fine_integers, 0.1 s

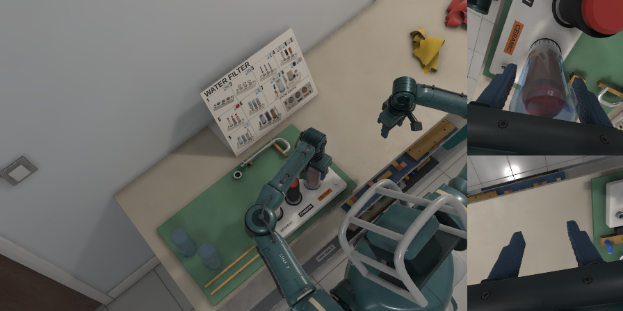R 361 -360 1063, 0 0 -100, 0 100 0, 54. L 452 -108 964, 0 0 -100, 97 25 0, 70. Base. Camera -39 374 2393, 44 -20 -88, -62 -78 -13
36082,-35977,106251,-27,31372,-29,5427,45181,-10848,96446,19171,24821,-18,6982,0,0,0

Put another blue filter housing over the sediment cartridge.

36080,-35979,106248,-27,31373,-30,5427,45181,-10846,97746,19159,24812,-37,6982,-13,11,-1
